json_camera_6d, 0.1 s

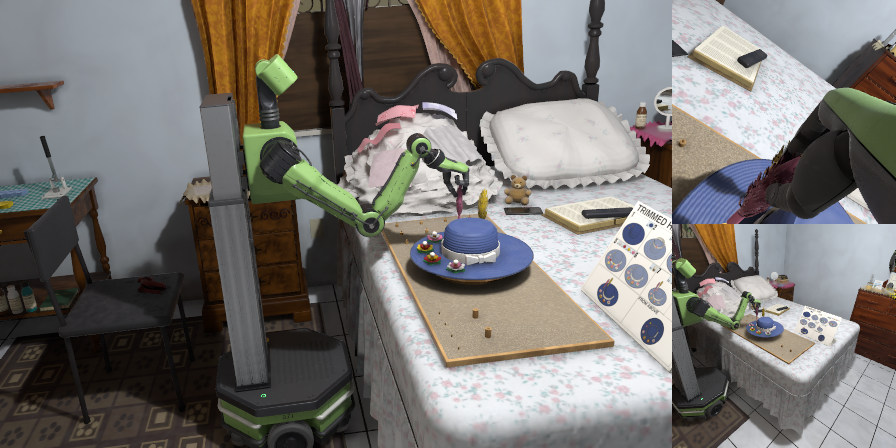R 403 -104 1944, 24 89 39, 96 -27 1, 4, tips 15 33 124, 16 59 125, 6 45 63, -11 43 55. Base. Camera 872, -7 -93 -36
{"arm": {"position": [0.403, -0.104, 1.944], "rotation": [-0.115, -0.369, 0.922, 0.964, -0.266, 0.014], "gripper": 0.004, "thumb": [0.015, 0.033, 0.124], "index": [0.016, 0.059, 0.125], "middle": [0.006, 0.045, 0.063], "ring": [-0.011, 0.043, 0.055]}, "base": [0.000, 0.000, 0.000]}

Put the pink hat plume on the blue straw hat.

{"arm": {"position": [0.404, -0.090, 1.950], "rotation": [-0.116, -0.372, 0.921, 0.964, -0.266, 0.014], "gripper": 0.000, "thumb": [0.016, 0.041, 0.122], "index": [0.017, 0.052, 0.123], "middle": [0.006, 0.045, 0.063], "ring": [-0.010, 0.043, 0.056]}, "base": [0.000, 0.000, 0.000]}
